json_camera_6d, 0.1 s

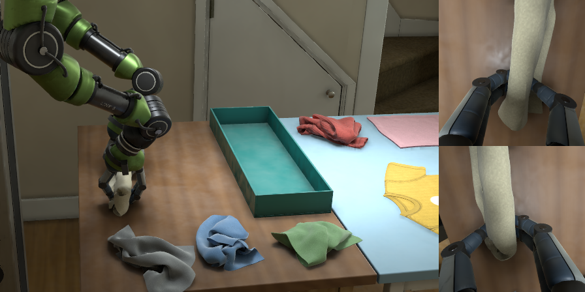R -216 118 1653, 2 79 61, 99 -9 9, 24, tips 0 -40 145, 12 1 147, -12 1 146. L -231 63 1781, 9 98 17, -99 11 -8, 13, tips 0 30 144, 12 2 145, -12 0 145. Base. Camera 788, 4 -92 -39
{"right": {"position": [-0.216, 0.118, 1.653], "rotation": [-0.122, -0.608, 0.785, 0.992, -0.089, 0.085], "gripper": 0.024, "thumb": [0.000, -0.040, 0.145], "index": [0.012, 0.001, 0.147], "middle": [-0.012, 0.001, 0.146]}, "left": {"position": [-0.231, 0.063, 1.781], "rotation": [0.099, 0.165, -0.981, -0.991, 0.106, -0.082], "gripper": 0.013, "thumb": [0.000, 0.030, 0.144], "index": [0.012, 0.002, 0.145], "middle": [-0.012, 0.000, 0.145]}, "base": [0.000, 0.000, 0.000]}

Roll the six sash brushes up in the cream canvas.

{"right": {"position": [-0.215, 0.116, 1.651], "rotation": [-0.125, -0.606, 0.785, 0.992, -0.094, 0.086], "gripper": 0.009, "thumb": [0.000, -0.029, 0.144], "index": [0.012, -0.008, 0.142], "middle": [-0.012, -0.007, 0.143]}, "left": {"position": [-0.231, 0.060, 1.781], "rotation": [0.099, 0.166, -0.981, -0.991, 0.109, -0.081], "gripper": 0.000, "thumb": [0.000, 0.022, 0.143], "index": [0.012, 0.007, 0.143], "middle": [-0.012, 0.006, 0.143]}, "base": [0.000, 0.000, 0.000]}
